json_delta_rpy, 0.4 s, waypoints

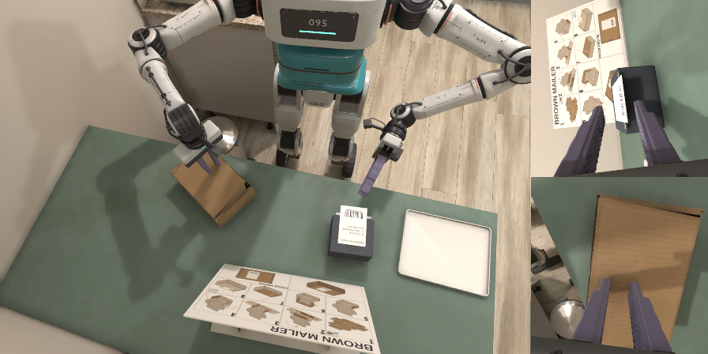R 506 -261 137, 0 0 -100, 83 -55 0, 25. L 490 200 94, 93 -32 -20, -22 -2 -98, 40. Base. Camera 863 88 1023, -36 -18 -91, -21 97 -11

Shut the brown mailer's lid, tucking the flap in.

{"right": {"position": {"x": -0.8, "y": -1.2, "z": -50.4}}, "left": {"position": {"x": 0.1, "y": 1.0, "z": -0.5}, "rotation": {"roll": 0.4, "pitch": -0.8, "yaw": -0.7}}}
